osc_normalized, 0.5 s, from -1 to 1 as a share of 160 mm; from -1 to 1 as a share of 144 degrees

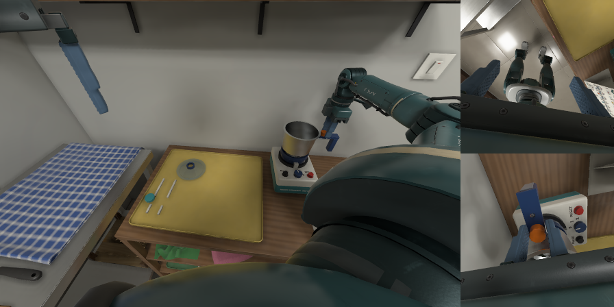R 337 -694 1036, 0 1 -100, -77 64 1, 28. L 351 33 1336, 0 0 -100, 0 -100 0, 110. Base. Head -35 42. Camera 98 -48 1427, 61 -43 -67, -57 -82 0

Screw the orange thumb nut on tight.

[0.023, -0.008, -0.003, -0.003, -0.002, 0.260, 0.66, 0.000, 0.000, 0.000, 0.000, 0.000, 0.000, -1.00, 0.000, 0.000, 0.000, 0.000, 0.000]
